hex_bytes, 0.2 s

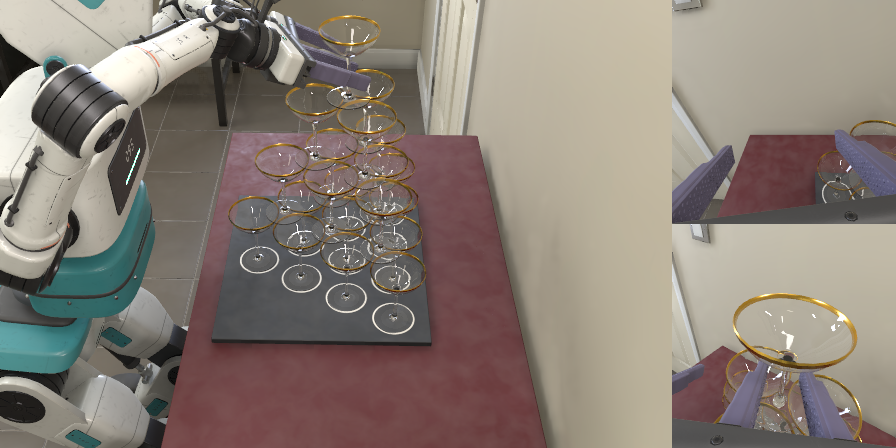R 32 609 1087, 81 47 35, 40 0 -92, 40. L 19 719 1328, 87 47 16, 18 0 -98, 128. Base. Camera 1041, 0 65 76, 100 0 0

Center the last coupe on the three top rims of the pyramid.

7F680C6C6800800800B06800800800800800800000800800800
